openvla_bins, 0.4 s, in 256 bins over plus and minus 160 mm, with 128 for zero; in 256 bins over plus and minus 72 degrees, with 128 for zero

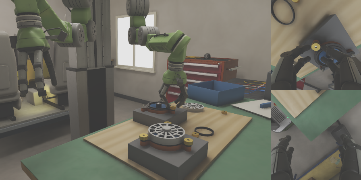R -257 -14 548, 12 98 15, 17 13 -98, 126, tips 18 -74 147, 18 74 147, -18 74 147, -18 -74 147. L 156 54 850, -2 92 40, -100 0 -5, 28, tips 18 22 146, 18 -22 146, -18 -22 146, -18 22 146. Base. Camera 351, 1 -97 -23

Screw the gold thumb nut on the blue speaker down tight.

128 128 128 128 128 128 255 128 128 128 128 128 128 128 128 128 128 128 128 125 128 128 128 105 122 57 128 128 128 128 128 128 128 128 128 128 128 128 128 128 128
